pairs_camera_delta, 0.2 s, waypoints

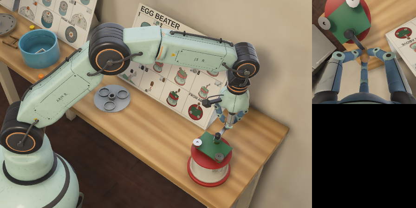R 222 55 1272, -3 67 74, 18 -73 66, 14, tips 0 -13 145, 13 9 146, -13 9 145. Base. Camera 1170, 0 -65 -76

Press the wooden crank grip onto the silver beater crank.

position x=+0 y=+4 z=+4 rotation rx=-1.7 ry=-0.9 rz=+0.8 grip=+7 thumb thumb_x=+1 thumb_y=+24 thumb_z=-15 index index_x=-35 index_y=-21 index_z=-32 middle middle_x=+34 middle_y=-17 middle_z=-27 | base forward=+0 left=+0 turn_left=+0.0
